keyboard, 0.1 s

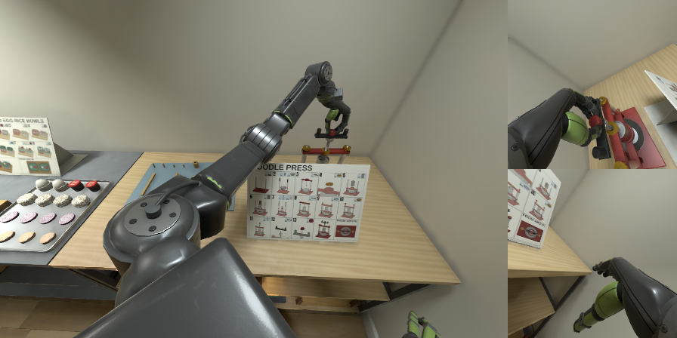R 353 575 27, 46 81 36, 64 -58 50, 96, tips 15 -12 123, 21 106 124, 4 106 125, -13 107 122, -28 104 102. L 305 335 584, 0 100 0, -98 0 -17, 17, tips 16 -31 124, 24 -63 125, 6 -64 125, -9 -41 57, -21 -41 51. Base. Head 51 43. Camera 647, 0 68 74, 100 0 0

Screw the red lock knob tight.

L> q11 thumb 1 3 0 index 0 -3 0 middle -1 -2 0
